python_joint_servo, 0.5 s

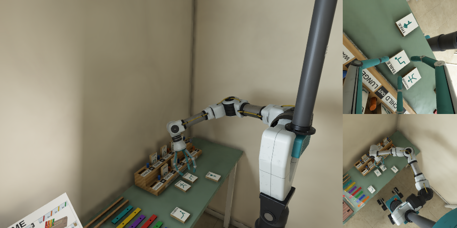R joints 86 23 -107 78 109 -87 -73, 534 -116 54, -42 -3 -91, -52 83 21, 74, tips 0 -43 199, 37 22 200, -38 22 199. Torso joints 393. Base. Camera -147 762 847, 64 -68 -35, -73 -68 0
arm.servo_j([1.505, 0.397, -1.875, 1.361, 1.895, -1.511, -1.268])
arm.gripper.move(0.074)
arm.move_thumb(0.000, -0.043, 0.199)
arm.move_index(0.037, 0.022, 0.200)
arm.move_middle(-0.038, 0.022, 0.199)
torso.move(0.393)
base.move(0.000, 0.000, 0.000)

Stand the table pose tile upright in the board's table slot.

arm.servo_j([1.479, 0.384, -1.877, 1.331, 1.881, -1.499, -1.278])
arm.move_middle(-0.038, 0.022, 0.200)
